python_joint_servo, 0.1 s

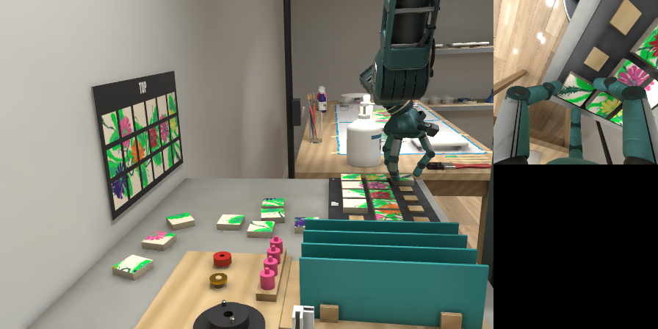R joints 87 19 72 -39 -93 -90, 31 -406 41, 1 1 -100, 100 2 1, 58, tips 0 -33 151, 35 20 152, -33 19 152. Torso joints 838. Base. Camera 208 659 366, 19 -94 -27, -98 -19 -5
arm.servo_j([1.524, 0.332, 1.264, -0.688, -1.616, -1.567])
arm.gripper.move(0.058)
arm.move_thumb(0.000, -0.033, 0.151)
arm.move_index(0.035, 0.020, 0.152)
arm.move_middle(-0.033, 0.019, 0.152)
torso.move(0.838)
base.move(0.000, 0.000, 0.000)

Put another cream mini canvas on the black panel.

arm.servo_j([1.477, 0.280, 1.415, -0.693, -1.689, -1.634])
arm.gripper.move(0.063)
arm.move_thumb(0.000, -0.038, 0.152)
arm.move_index(0.036, 0.020, 0.152)
arm.move_middle(-0.035, 0.020, 0.152)
